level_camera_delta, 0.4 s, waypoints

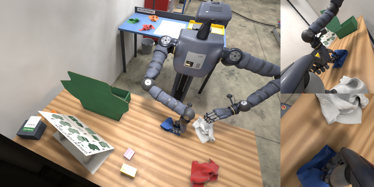R 267 923 476, -60 75 27, 69 66 -30, 4, tips 14 34 125, 21 52 126, 4 54 126, -13 51 122, -29 53 111. L 501 844 494, -42 91 -8, 89 43 15, 56, tips 15 -12 124, 21 -83 125, 4 -83 125, -13 -83 122, -28 -84 109. Base. Camera 962, 2 76 65, 100 -2 0

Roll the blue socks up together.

R505491499485500468555t501476500i500532500m500529500r500533499l502534498 L500500500500500500501i500499500m500500500l500500500 B500500500
